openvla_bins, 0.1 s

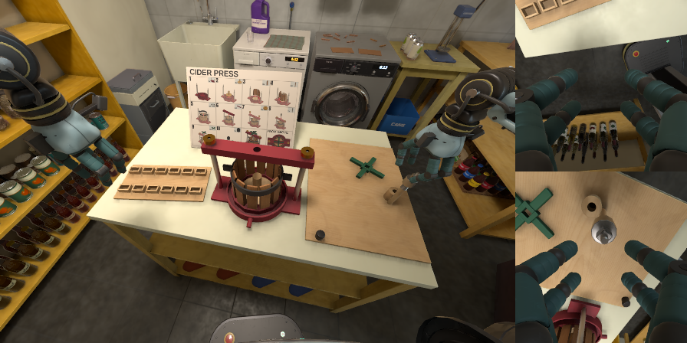R 412 -6 527, -1 64 76, 16 76 -64, 44, tips 19 -30 131, 19 30 131, -19 30 131, -19 -30 131. L -325 -2 415, 0 65 76, 94 26 -22, 43, tips 19 30 131, 19 -30 131, -19 -29 131, -19 29 131. Base. Head -4 50. Camera 1421, 0 -64 -77

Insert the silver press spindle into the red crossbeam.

128 128 128 128 128 127 99 128 128 128 128 128 128 128 128 128 128 128 128 128 128 128 128 128 128 99 128 128 128 128 128 128 128 128 128 128 128 128 128 128 128 128 128
